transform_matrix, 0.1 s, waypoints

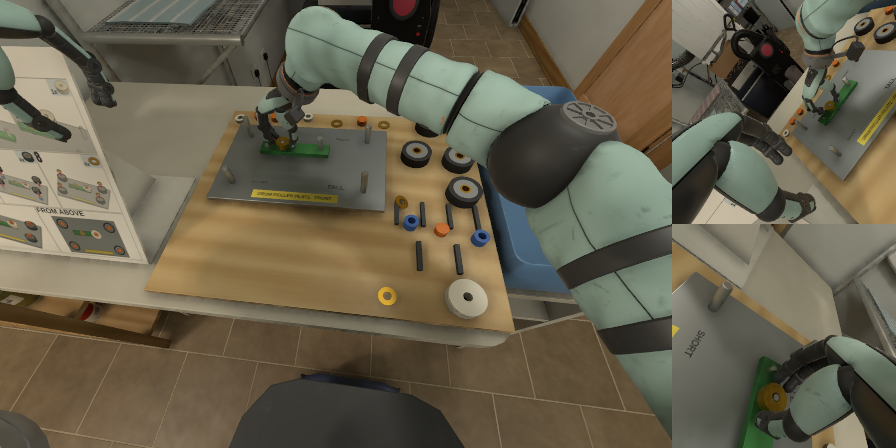R 604 177 57, 0 -1 -100, 36 93 -1, 31, tips 13 17 104, 18 62 105, 3 62 105. L 418 298 243, 0 0 -100, -98 17 0, 42, tips 12 -12 104, 17 -66 105, 3 -67 105. Base. Head 7 42. Camera 224 12 393, 51 9 -85, 12 -99 -4
right matrix: -0.934 0.356 0.001 0.604 0.356 0.934 -0.010 0.177 -0.004 -0.009 -1.000 0.057; gripper: 0.031; thumb: 0.013 0.017 0.104; index: 0.018 0.062 0.105; middle: 0.003 0.062 0.105
left matrix: -0.175 -0.985 -0.002 0.418 -0.985 0.175 0.001 0.298 -0.001 0.002 -1.000 0.243; gripper: 0.042; thumb: 0.012 -0.012 0.104; index: 0.017 -0.066 0.105; middle: 0.003 -0.067 0.105
base: 0.000 0.000 0.000
head: 0.127 0.730

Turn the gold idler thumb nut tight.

right matrix: -1.000 0.012 -0.002 0.605 0.012 1.000 0.000 0.177 0.002 0.000 -1.000 0.056; gripper: 0.032
left matrix: -0.163 -0.987 0.005 0.418 -0.987 0.163 -0.001 0.298 0.000 -0.005 -1.000 0.243; middle: 0.003 -0.066 0.105
head: 0.121 0.733
